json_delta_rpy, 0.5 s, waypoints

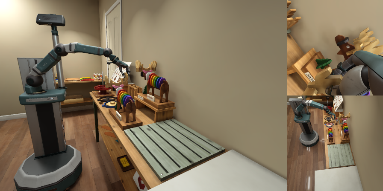R 313 696 1104, 34 11 -94, -4 99 10, 5, tips 14 36 124, 23 55 126, 6 57 125. Base. Camera 1453 331 1254, -87 41 -26, 42 91 3

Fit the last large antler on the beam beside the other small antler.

{"arm": {"position": {"x": -0.1, "y": 0.1, "z": -12.9}, "grip": 0.00, "thumb": {"thumb_x": 1.9, "thumb_y": 9.8, "thumb_z": -3.0}, "index": {"index_x": -1.2, "index_y": -6.2, "index_z": -2.2}, "middle": {"middle_x": -0.4, "middle_y": -4.4, "middle_z": -2.0}}}
